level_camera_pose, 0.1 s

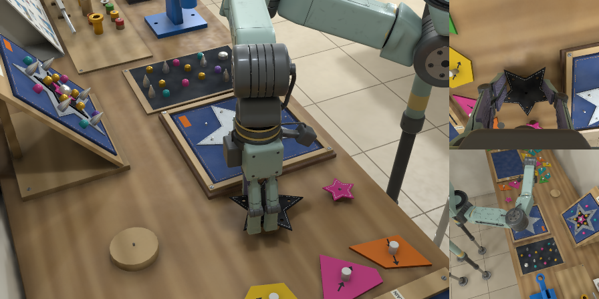R 38 637 611, 0 100 0, -23 0 97, 68. Base. Camera 681, -1 65 76, 100 2 0
R509659403500600500477500597068 B500500500

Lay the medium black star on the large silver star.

R509657409500600500483500598061
